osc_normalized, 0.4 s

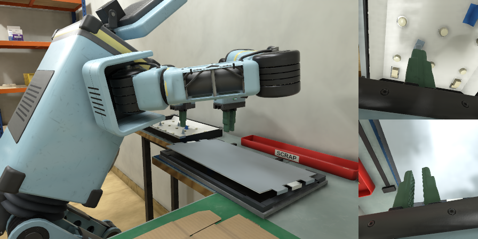R 449 -243 108, 0 0 -100, -100 7 0, 14. L 486 60 61, 0 0 -100, 100 -7 0, 0. Base. Camera -221 -806 332, 61 77 -22, 78 -62 -2

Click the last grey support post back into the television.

[0.000, 0.000, 0.000, 0.000, 0.000, 0.000, 0.75, 0.002, -0.005, -0.048, 0.000, 0.000, 0.000, 1.00, 0.000, 0.000, 0.000]
